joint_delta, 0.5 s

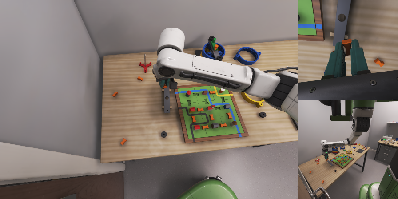R joints -111 -50 76 115 48 -96 59, 753 -59 91, 1 0 -100, 18 98 0, 15. Torso joints 547. Base. Head -30 65. Camera 495 165 646, 37 -21 -91, -50 -87 0

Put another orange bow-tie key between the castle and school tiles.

R751501363637448488552494 B500500500 E500499
